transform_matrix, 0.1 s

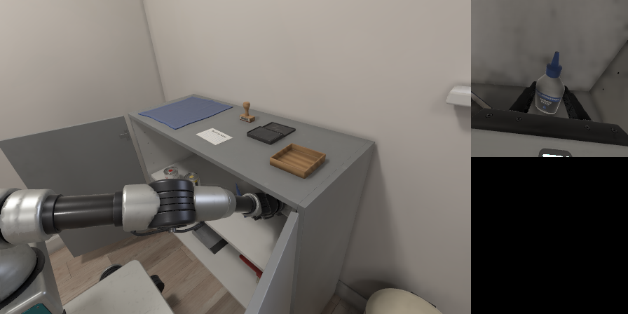R 861 -164 74, 88 -7 -46, -8 -100 0, 64. Camera 199 -533 730, 57 65 -51, 72 -69 -7
matrix: 0.463 -0.079 0.883 0.861 -0.040 -0.997 -0.068 -0.164 0.885 -0.004 -0.465 0.074; gripper: 0.064

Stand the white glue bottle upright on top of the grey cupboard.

matrix: 0.463 -0.080 0.883 0.861 -0.040 -0.997 -0.069 -0.164 0.886 -0.004 -0.464 0.075; gripper: 0.059
